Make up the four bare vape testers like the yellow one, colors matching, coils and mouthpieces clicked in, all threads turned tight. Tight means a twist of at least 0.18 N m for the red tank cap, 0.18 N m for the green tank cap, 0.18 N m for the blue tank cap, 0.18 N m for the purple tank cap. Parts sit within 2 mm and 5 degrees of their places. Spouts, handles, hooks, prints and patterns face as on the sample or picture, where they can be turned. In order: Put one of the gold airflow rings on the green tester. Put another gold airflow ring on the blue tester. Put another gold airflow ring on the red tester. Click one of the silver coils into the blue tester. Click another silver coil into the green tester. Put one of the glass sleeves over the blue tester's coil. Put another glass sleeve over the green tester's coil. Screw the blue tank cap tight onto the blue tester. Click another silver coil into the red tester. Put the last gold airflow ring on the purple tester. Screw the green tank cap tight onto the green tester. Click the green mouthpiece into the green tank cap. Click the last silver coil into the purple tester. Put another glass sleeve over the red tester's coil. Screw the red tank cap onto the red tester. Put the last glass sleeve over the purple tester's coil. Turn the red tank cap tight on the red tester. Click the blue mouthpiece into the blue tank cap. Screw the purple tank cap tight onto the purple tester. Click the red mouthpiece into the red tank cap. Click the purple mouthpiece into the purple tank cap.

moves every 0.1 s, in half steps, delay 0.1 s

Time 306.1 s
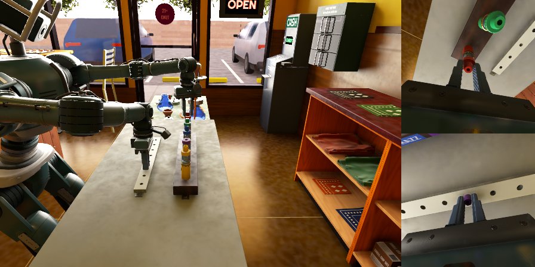C523 R450623449500600499502499400015e434547380 L485593513500600500405500470025e424551554

hold
R500494500 L500496500500494500500e501492501
R500484500 L500490500500482500500e499490501
R507462499e499490499 L499478501500474500500e499488501
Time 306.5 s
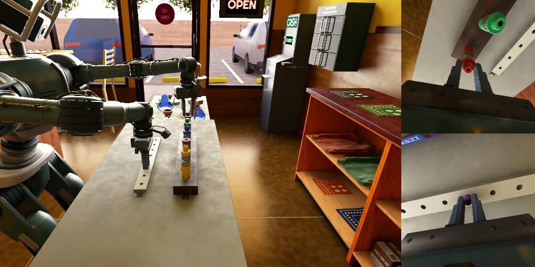C523 R450621449500600499502499400015e434546380 L485592513500600500407500464025e424549554

R518440499e496470496 L497468503500472500500e500484503
R534428499 L487466507500472500540
R550424498 L467472514500472500540
R561428498 L448482521500472500540
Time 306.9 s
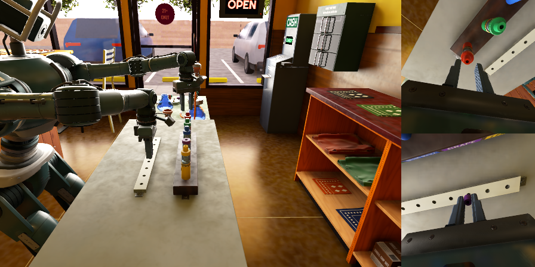C523 R457607449499600499502499400015e433539380 L482585515500600500416500445038e422547557

R571430497 L437490526500472500532
R577436497 L431496528500472500500
R579440498 L431498528499472501500
R578448499 L437500526499472501500
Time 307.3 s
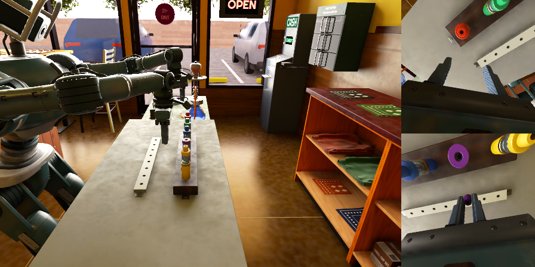C523 R473592448499600499502499400015e434535386 L467584521501600500430500429070e413548569

R578456499 L445502523500472503500
R564474498 L458502517501472501500
R543494496 L474502510501472501500
R523504498e500504511 L486502505500478500500e488494511
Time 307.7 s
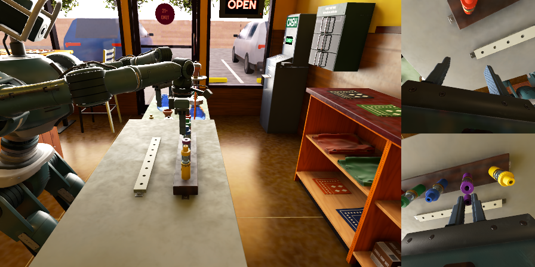C523 R486586448499600500502500400015e435534394 L458584525500600500447500415070e407549575

R510504499e500500506
Re500498503 L499500501
hold
hold
R500506500
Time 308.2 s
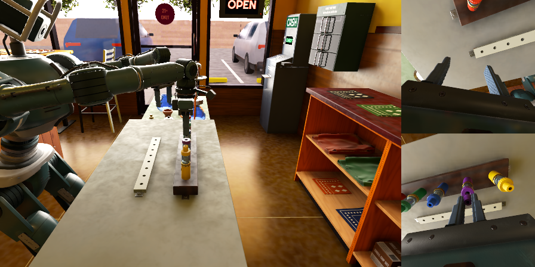C523 R488587448499600499502499400015e435534395 L457584525501600500451500413070e406548576

R500512500
R500516500
R500516500
R500518500
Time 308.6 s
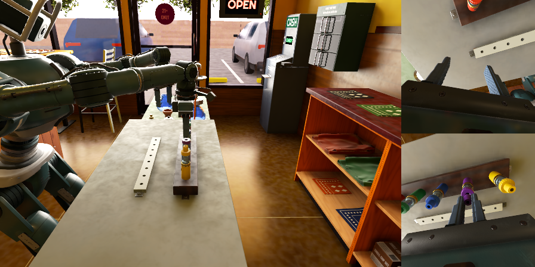C523 R488589448499600499502499400015e435535395 L457584525501600500450500413070e406548576

R500520500
R499524501
R501528499
R501534499500500500500
